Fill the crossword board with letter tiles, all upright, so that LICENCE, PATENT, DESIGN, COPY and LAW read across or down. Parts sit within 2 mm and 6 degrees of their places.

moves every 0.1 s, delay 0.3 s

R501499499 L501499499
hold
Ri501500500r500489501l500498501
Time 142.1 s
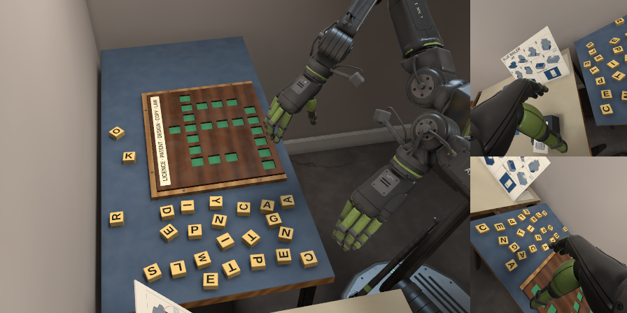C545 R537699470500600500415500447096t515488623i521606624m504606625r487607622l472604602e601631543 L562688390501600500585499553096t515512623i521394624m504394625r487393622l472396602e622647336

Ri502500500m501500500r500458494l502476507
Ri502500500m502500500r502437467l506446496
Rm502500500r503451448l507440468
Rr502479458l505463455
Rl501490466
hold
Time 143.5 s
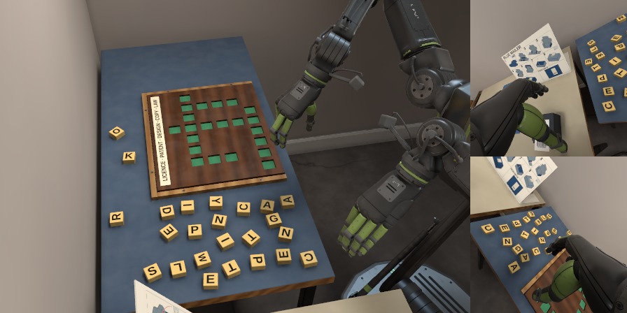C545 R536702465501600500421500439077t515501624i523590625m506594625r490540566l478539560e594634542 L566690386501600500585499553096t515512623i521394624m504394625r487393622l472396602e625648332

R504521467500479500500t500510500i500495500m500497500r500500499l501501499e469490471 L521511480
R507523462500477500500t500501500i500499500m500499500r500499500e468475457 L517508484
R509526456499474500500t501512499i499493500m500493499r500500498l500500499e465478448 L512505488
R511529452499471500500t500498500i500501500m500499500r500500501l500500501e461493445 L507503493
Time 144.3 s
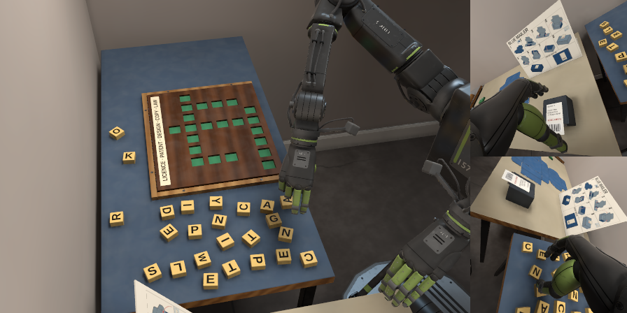C545 R540726428500600501487502401049t515516624i523580625m506580625r490540566l479539559e555639511 L582700368500600500585500553096t515512623i521394624m504394625r487393622l472396602e645657316

R507514486499490500500
R504505495
hold
hold
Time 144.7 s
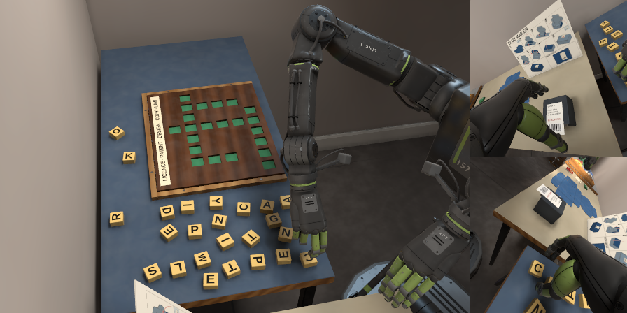C545 R545738413500600501520501402054t515512625i524582625m506581625r490540566l479539560e547648499 L582700368500600500585500553096t515512623i521394624m504394625r487393622l472396602e645657316

R501500500
hold
hold
hold
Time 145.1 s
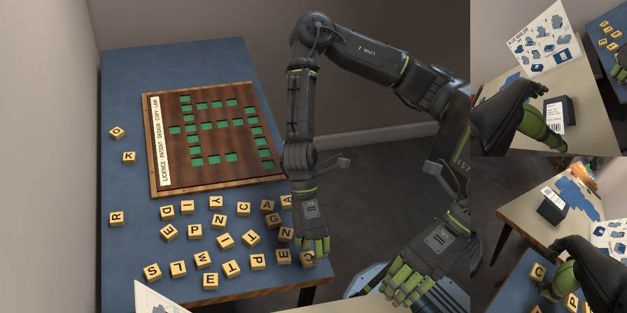C545 R545739412500600501523501403054t515512625i524582625m506581625r490540566l479539560e546650498 L582700368500600500585500553096t515512623i521394624m504394625r487393622l472396602e645657316

R502498500 L502498500
hold
R501498500
hold
hold
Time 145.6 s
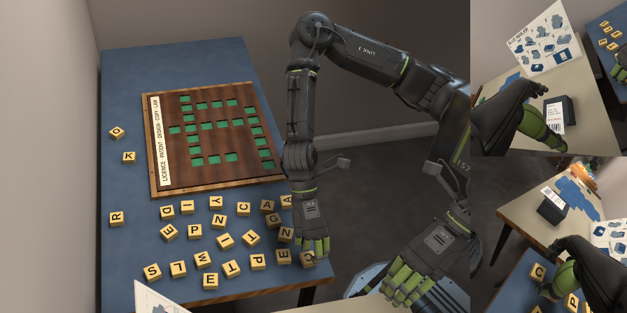C545 R546739412500600501523500403054t515512625i524582625m506581625r490540566l479539560e546650498 L582700368500600500585500553096t515512623i521394624m504394625r487393622l472396602e645657316

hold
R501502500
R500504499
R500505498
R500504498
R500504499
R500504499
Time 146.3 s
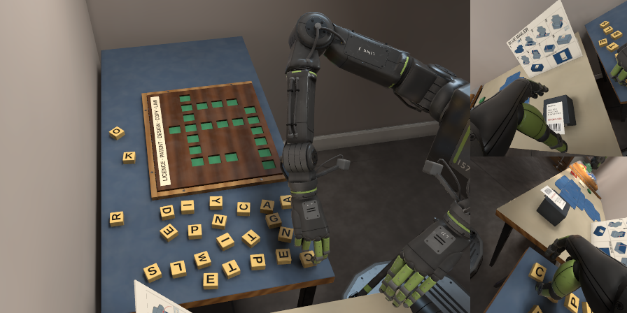C545 R545740412500600501523501403054t515512625i524582625m506581625r490540566l479539560e545651497 L582699368500600500585500553096t515512623i521394624m504394625r487393622l472396602e645657316

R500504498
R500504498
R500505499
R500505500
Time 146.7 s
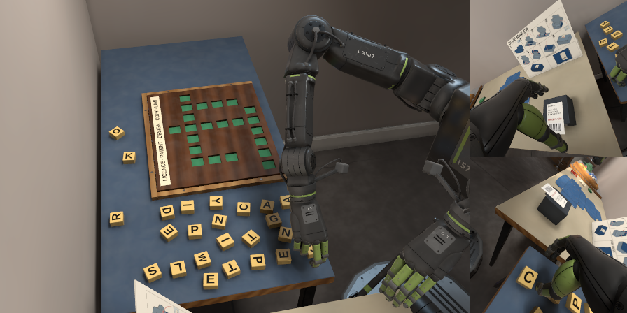C545 R545743411500600501523501403054t515512625i524582625m506581625r490540566l479539560e545652496 L582700368500600500585500553096t515512623i521394624m504394625r487393622l472396602e645657316

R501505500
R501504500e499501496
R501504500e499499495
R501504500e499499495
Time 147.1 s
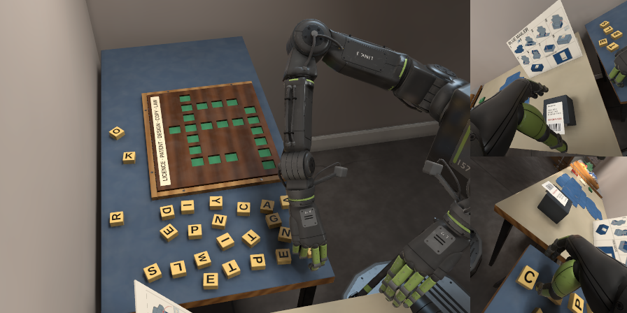C545 R544745411500600501523501403054t515512625i524582625m506581625r490540566l479539560e544654494 L582700368500600500585500553096t515512623i521394624m504394625r487393622l472396602e645657316

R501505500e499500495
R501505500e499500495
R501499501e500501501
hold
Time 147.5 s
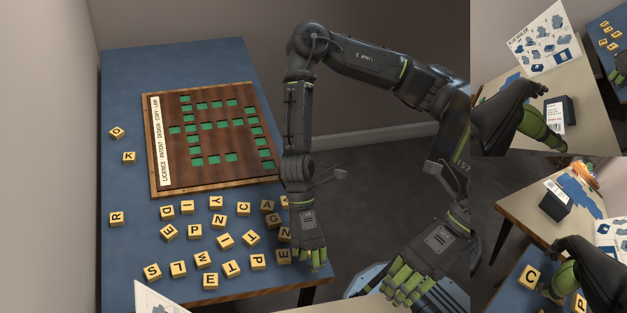C545 R544747411500600501523501403054t515512625i524582625m506581625r490540566l479539560e544653493 L582699368500600500585500553096t515512623i521394624m504394625r487393622l472396602e645656316

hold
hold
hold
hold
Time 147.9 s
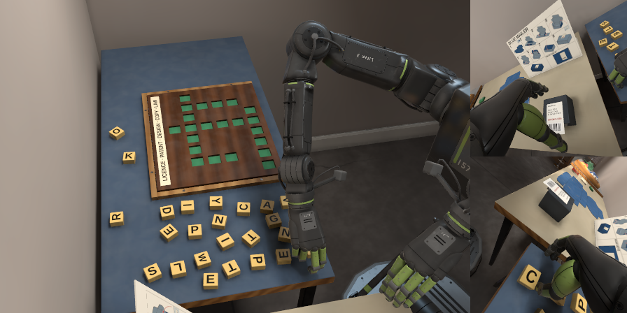C545 R544747411500600501523501403055t515512624i524582625m506581625r490540566l479539560e544653492 L582700368500600500585500553096t515512623i521394624m504394625r487393622l472396602e645657316

R502487500
R501474501
R501460501
R502450501
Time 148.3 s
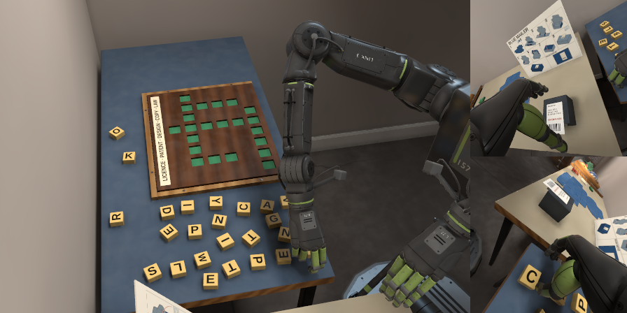C545 R545747411500600501523501403055t515512624i524582625m506581625r490540566l479539560e544653493 L582700368500600500585500553096t515512623i521394624m504394625r487393622l472396602e645657316

R502440500e514475515
R501433500500499500500e516474515
R502433500e516477513
R502440501500500500500e514481510
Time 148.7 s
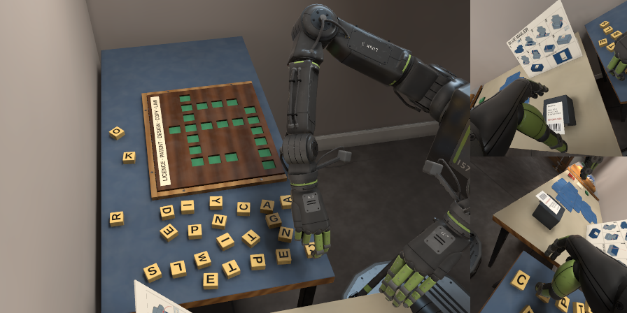C545 R544729411500600500522500403055t515512624i524582625m506581625r490540566l479539560e547646498 L582699368500600500585500553096t515512623i521394624m504394625r487393622l472396602e645657316

R501457501
R500474500
R501489500
hold
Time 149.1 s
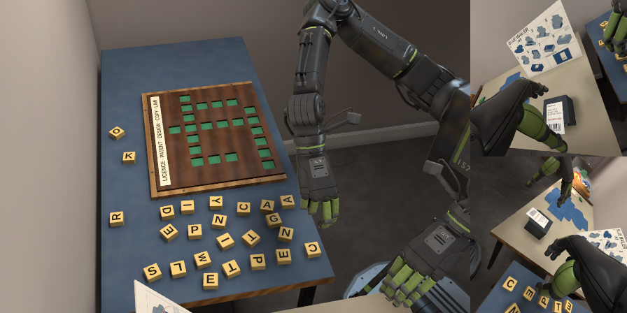C545 R545702411500600499523500403055t515512624i524582625m506581625r490540566l479539560e554636504 L582699368500600500585500553096t515512623i521394624m504394625r487393622l472396602e645657316

hold
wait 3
R500499501
R498498503500501501500
R494497507500502501500
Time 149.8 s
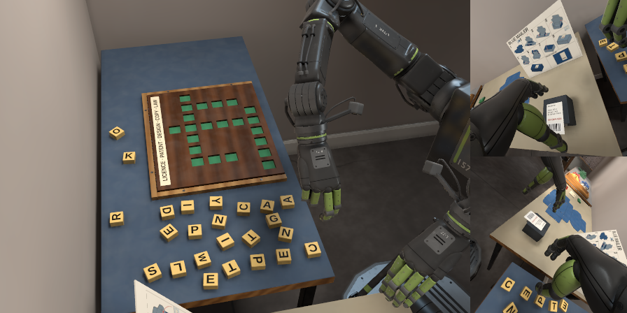C545 R545698411500600500523500403055t515512624i524582625m506581625r490540566l479539560e556634505 L582700368500600500585500553096t515512623i521394624m504394625r487393622l472396602e645656316

R491496512500504502500
R488496516500505503500e508497512
R487495519500506503500e510496513
R485494522501507502500e510497516
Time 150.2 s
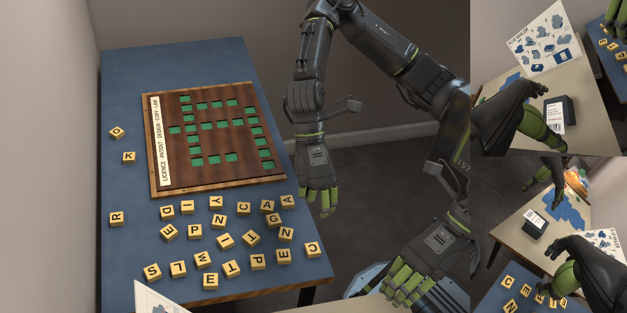C545 R542697414499600500520500402055t515512624i524582625m506581625r490540566l479539560e556634508 L582700368500600500585500553096t515512623i521394624m504394625r487393622l472396602e645656316

R483494526501509502500e511500519
R482494529500510503500e513501522
R483495532499510503500e515503524
R483495534499510502500e516505525
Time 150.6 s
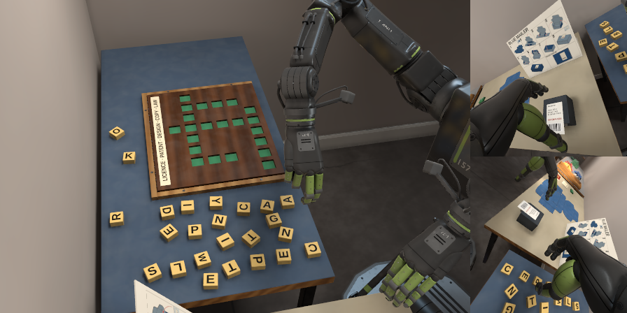C545 R536696422496600501511501401055t515512624i524582625m506581625r490540566l479539560e560633513 L582699368500600500585500553096t515512623i521394624m504394625r487393622l472396602e645656316

R485497536499510501500e516509526
R487499535499511501500e516512526
R489502534498511500500e515515526
R492504532497510499500e515518525
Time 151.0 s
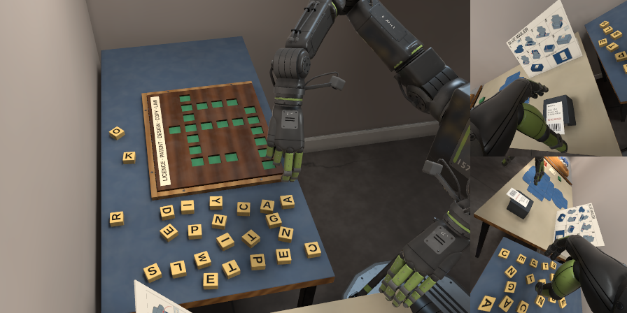C545 R528694436493600500496499400055t515512624i524582625m506581625r490540566l479539560e566635523 L582700368500600500585500553096t515512623i521394624m504394625r487393622l472396602e645657316

R495507529496509498500e513521522
R497511524496508497500
R500513519496506497500
R502516513495505496500
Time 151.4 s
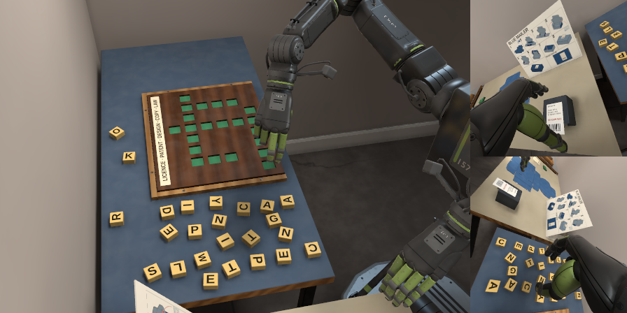C545 R523696452494600495478494403055t515512624i524582625m506581625r490540566l479539560e574645538 L582700368500600500585500553096t515512623i521394624m504394625r487393622l472396602e645657316

R504518506495503496500e502533511
R506520500495501496500e498536507
R509521493496499495500e495533503
R511522486497497495500e491533500
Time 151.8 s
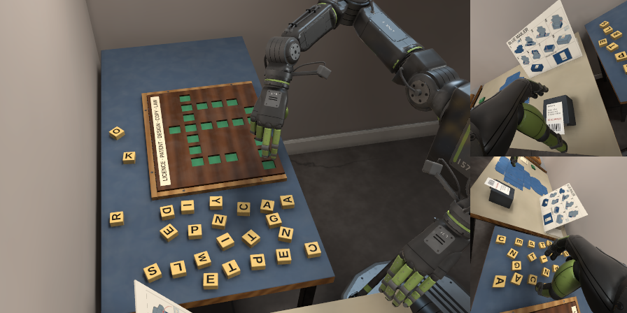C545 R523703458499599489471489405055t515512624i524582625m506581625r490540566l479539560e577654543 L582699368500600500585500553096t515512623i521394624m504394625r487393622l472396602e645657316

R512522480497495496500e488532495
R513521476498493497500e486530492
R515520473499492498500e484525488 Le500499500
R516516470499491499500e482520485
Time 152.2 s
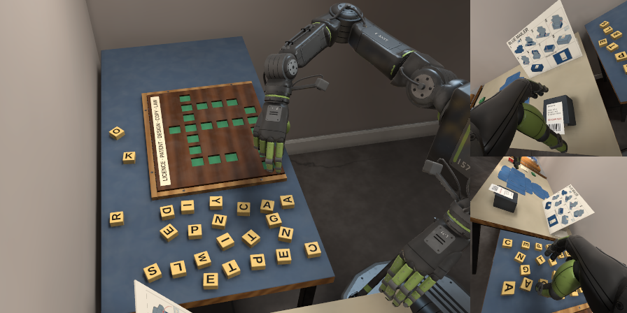C545 R527712453506598483473485405055t515512624i524582625m506581625r490540566l479539560e575669545 L582699368500600500585500553096t515512623i521394624m504394625r487393622l472396602e645657316

R518513468500490500500e480517482
R519511469501490501500e480512480
R518510471502490502500e481508480
R517508474503489502500e481504479
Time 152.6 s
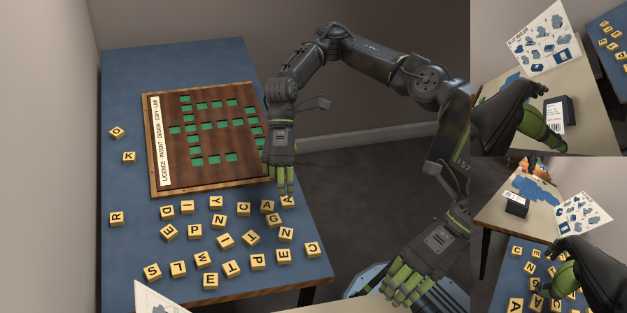C545 R534722440512598483486484402055t515512624i524582625m506581625r490540566l479539560e566681537 L582700368500600500585500553096t515512623i521394624m504394625r487393622l472396602e645656316

R516507476503490503500e482501479
R515505479503491504500e484499480
R514504482504491504500e485497481
R513503485504492504500e487496482
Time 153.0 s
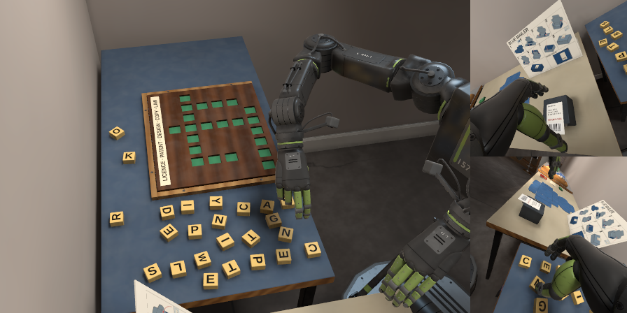C545 R540725430511599488500488401055t515512624i524582625m506581625r490540566l479539560e560684531 L582699368500600500585500553096t515512623i521394624m504394625r487393622l472396602e645656316

R511503487504493504500e489495485
R509503489503493504500e490493485
R507502492503494504500e492493488
R506501494503496503500e494495491
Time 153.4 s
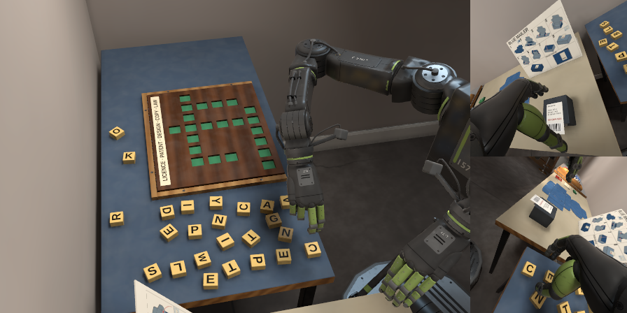C545 R545728422507600495514494401055t515512624i524582625m506581625r490540566l479539560e553683523 L582699368500600500585500553096t515512623i521394624m504394625r487393622l472396602e645656316

R505500496502497503500e496496494
R504500497501498502500e497496495
R502500498501499501500
R501499499
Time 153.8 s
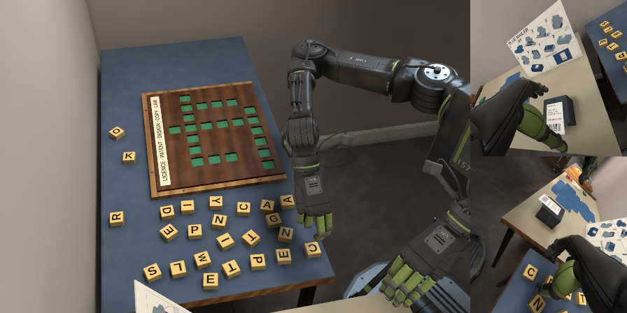C545 R548729419502600500521499402055t515512624i524582625m506581625r490540566l479539560e550680517 L582699368500600500585500553096t515512623i521394624m504394625r487393622l472396602e645656316

hold
hold
R502503500500501500500
R502509500500502500500
R503517500500503500500
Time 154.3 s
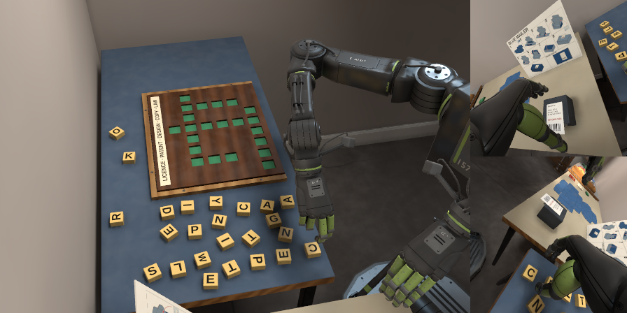C545 R548729419500600501523501403055t515512624i524582625m506581625r490540566l479539560e549679516 L582699368500600500585500553096t515512623i521394624m504394625r487393622l472396602e645656316

R503522500499504500500
R502519500499503500500
R501513500500502500500
R501505500
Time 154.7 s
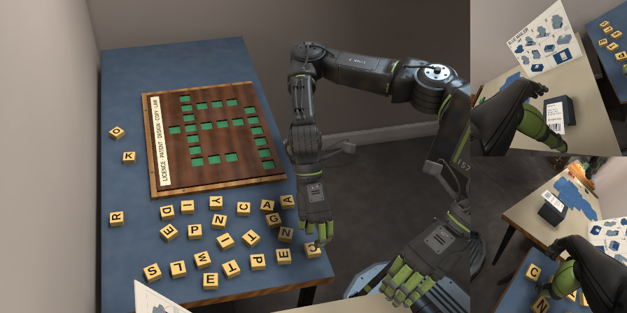C545 R549736419501600500519500402055t515512624i524582625m506581625r490540566l479539560e549681516 L582699368500600500585500553096t515512623i521394624m504394625r487393622l472396602e645656316

hold
hold
hold
R501500499
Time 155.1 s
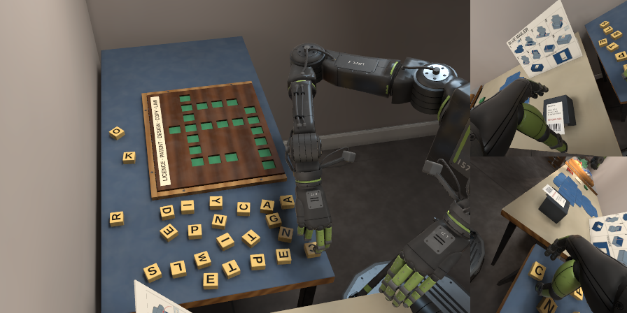C545 R549740419501600500517500402055t515512624i524582625m506581625r490540566l479539560e549683516 L582700368500600500585500553096t515512623i521394624m504394625r487393622l472396602e645656316

R501502498
R501504498
R500505498
R500505499
R501504499
R501504498
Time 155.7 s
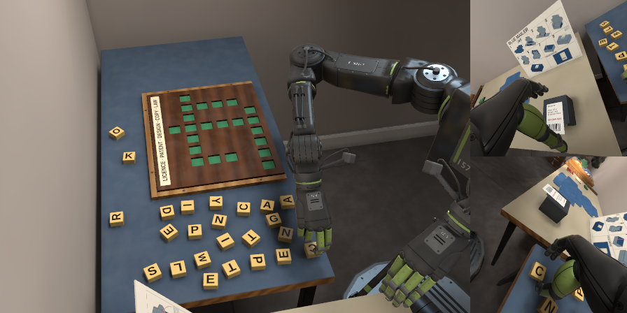C545 R549741418501600500517500402055t515512624i524582625m506581625r490540566l479539560e549683516 L582700368500600500585500553096t515512623i521394624m504394625r487393622l472396602e645656316

R501505498
R501505499
R501505499
R501504500
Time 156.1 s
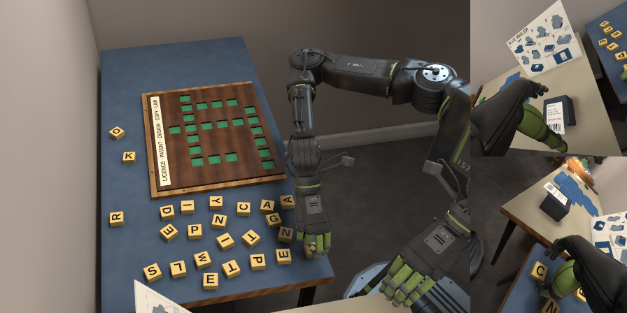C545 R549744418501600500517500402055t515512624i524582625m506581625r490540566l479539560e549684515 L582699368500600500585500553096t515512623i521394624m504394625r487393622l472396602e645656316

R501504500
R501505500
R501505500
R501505500
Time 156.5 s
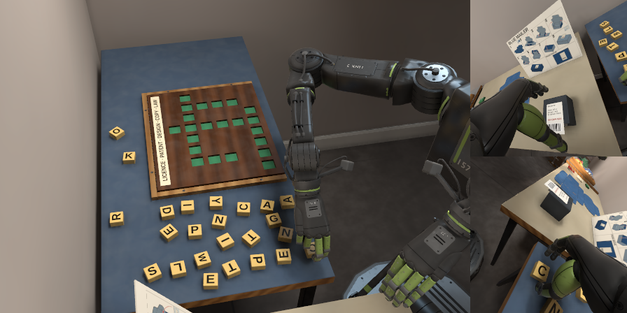C545 R549746417501600500517500402055t515512624i524582625m506581625r490540566l479539560e549685514 L582700368500600500585500553096t515512623i521394624m504394625r487393622l472396602e645656316

R501504500
R501504500
R501504499
R501505499
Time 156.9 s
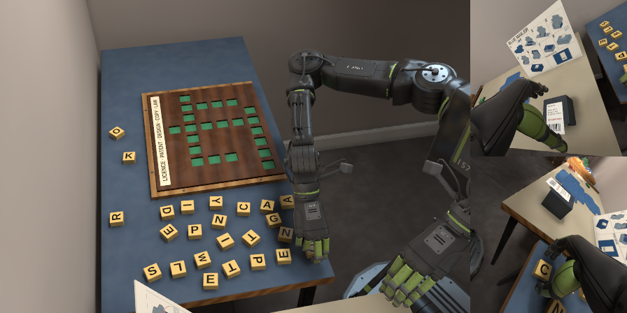C545 R549749417501600501517500402055t515512624i524582625m506581625r490540566l479539560e549686514 L582699368500600500585500553096t515512623i521394624m504394625r487393622l472396602e645656316

R501505500
R501505500
R501504500
R501499500
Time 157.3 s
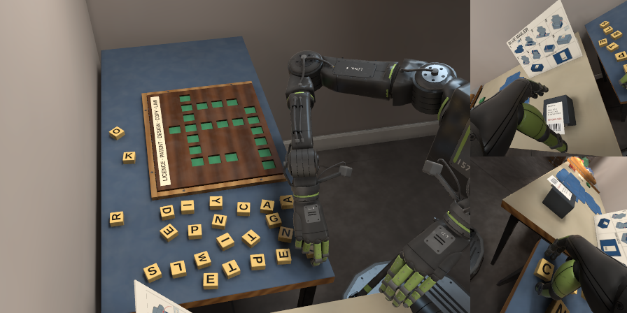C545 R549751417501600500517500402055t515512624i524582625m506581625r490540566l479539560e549687514 L582699368500600500585500553096t515512623i521394624m504394625r487393622l472396602e645656316

hold
hold
hold
hold
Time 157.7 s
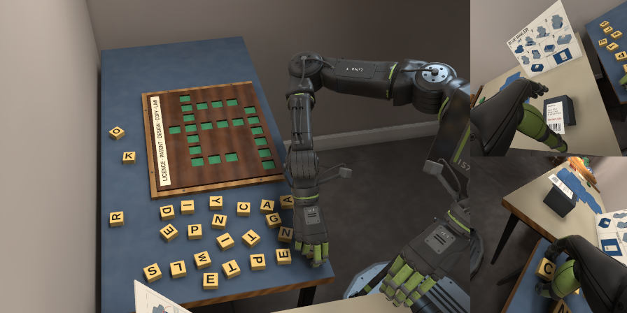C545 R549752417500600501517501402055t515512624i524582625m506581625r490540566l479539560e549688513 L582699368500600500585500553096t515512623i521394624m504394625r487393622l472396602e645656316

hold
R501496501t500506500i500495500m500495500
R501494501t500512500i500489500m500489500
Rt500512500i500488500m500488500
Rt500511500i500488500m500489500
